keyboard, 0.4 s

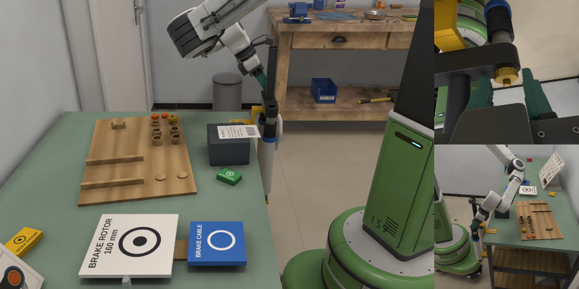R 171 445 1188, 57 82 2, -3 0 100, 41. Base. Camera 558, 0 49 87, 100 0 0

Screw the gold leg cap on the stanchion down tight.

> x21
